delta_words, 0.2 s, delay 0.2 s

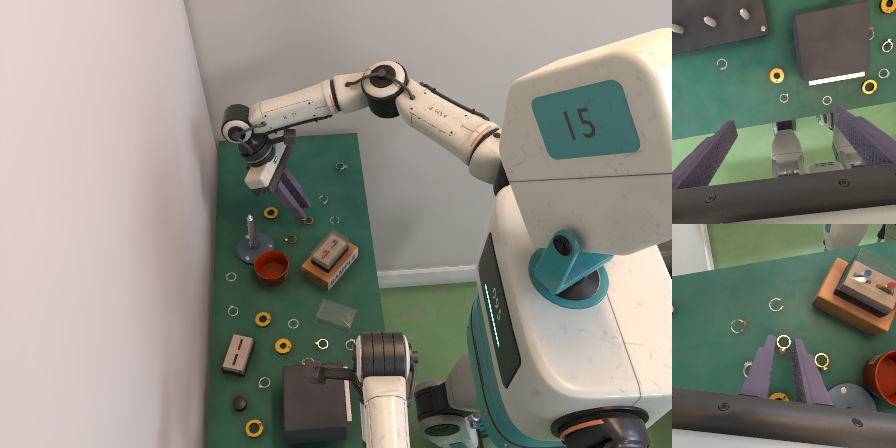R -76 1102 858, 45 88 -13, -27 0 -96, 22. L 56 963 320, 0 100 0, -5 0 100, 128. Base. Camera 1145, 0 80 60, 100 0 0

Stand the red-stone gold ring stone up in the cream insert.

R right 2 down 13 tipnear 1 tipright 5 L right 0
